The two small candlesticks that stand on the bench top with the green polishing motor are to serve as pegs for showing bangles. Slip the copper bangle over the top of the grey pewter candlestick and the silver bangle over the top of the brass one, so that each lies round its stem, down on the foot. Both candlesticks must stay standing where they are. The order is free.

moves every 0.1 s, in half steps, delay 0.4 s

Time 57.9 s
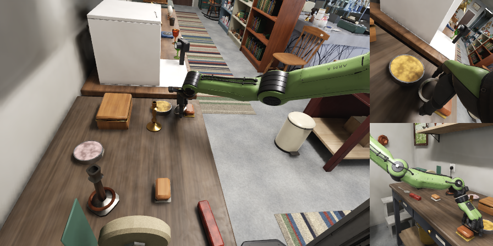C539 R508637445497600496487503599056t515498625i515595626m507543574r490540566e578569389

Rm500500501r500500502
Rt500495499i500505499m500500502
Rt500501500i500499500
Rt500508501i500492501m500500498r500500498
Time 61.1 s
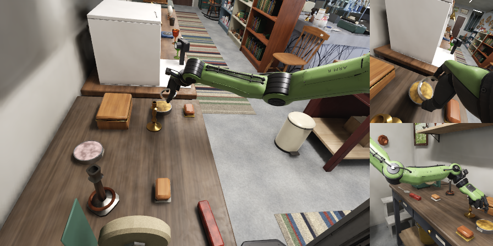C539 R491611439463593504492493599041t515509625i515585626m506545563r490543556e584571393

R483500423489494517500
R481518440488496516500
R484526461490496510500
R486522478492498506500
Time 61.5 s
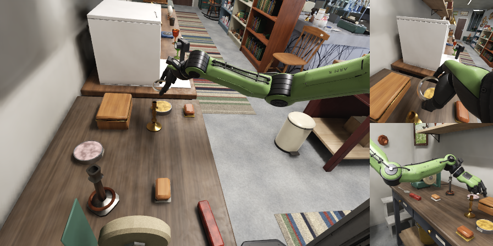C539 R487599429451587502489491599041t515509625i515585626m506545563r490543556e586572393

R492514489
hold
R499500498
hold
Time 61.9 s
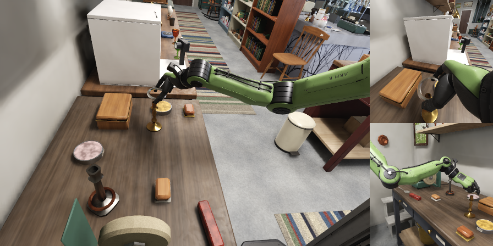C539 R483603417442581494487498599041t515509625i515585626m506545563r490543556e587577388

hold
R500506500e500508500
R500518500e500520500
R500534500e500534500
R500546500e500542500
R499554498e501546497
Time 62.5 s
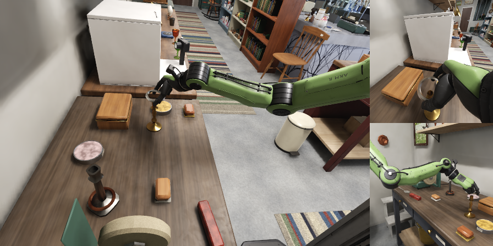C539 R482604416442581493487499599041t515509625i515585626m506545563r490543556e587578388

R499556498e501548497
R500550500e502546499
R500544500e500544500
R500542500e500544500
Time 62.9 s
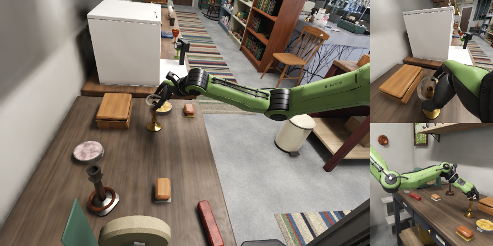C539 R482612416442581493487499599041t515509625i515585626m506545563r490543556e587587388

R499544498e500544500
R499544498e500544500
R499546498e500544500
R500544500e500544500
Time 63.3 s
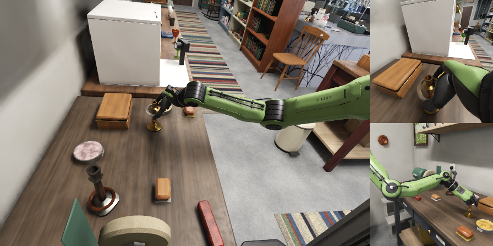C539 R482623416442581493487499599041t515509625i515585626m506545563r490543556e587597388

R502536499e501544502
R502524499e499534503
Rt501509500
hold
